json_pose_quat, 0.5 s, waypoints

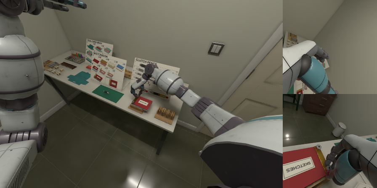R 706 -243 79, 0 -1 -100, 17 99 -1, 7, tips 17 43 152, 34 72 154, 9 71 153. L 717 18 692, 47 -83 -30, -86 -51 4, 119, tips 21 14 152, 30 -130 154, 6 -130 154. Base. Head -22 46. Camera 103 -31 749, 64 -26 -72, -38 -93 0
{"right": {"position": [0.706, -0.243, 0.079], "rotation": [0.000, -0.085, -0.996, 0.003], "gripper": 0.007, "thumb": [0.017, 0.043, 0.152], "index": [0.034, 0.072, 0.154], "middle": [0.009, 0.071, 0.153]}, "left": {"position": [0.717, 0.018, 0.692], "rotation": [0.307, 0.707, -0.390, 0.504], "gripper": 0.119, "thumb": [0.021, 0.014, 0.152], "index": [0.030, -0.130, 0.154], "middle": [0.006, -0.130, 0.154]}, "base": [0.000, 0.000, 0.000], "head": [-0.386, 0.803]}

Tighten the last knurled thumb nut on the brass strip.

{"right": {"position": [0.705, -0.242, 0.079], "rotation": [0.000, -0.086, -0.996, 0.003], "gripper": 0.022, "thumb": [0.019, 0.034, 0.152], "index": [0.034, 0.082, 0.154], "middle": [0.009, 0.081, 0.154]}, "head": [-0.388, 0.803]}
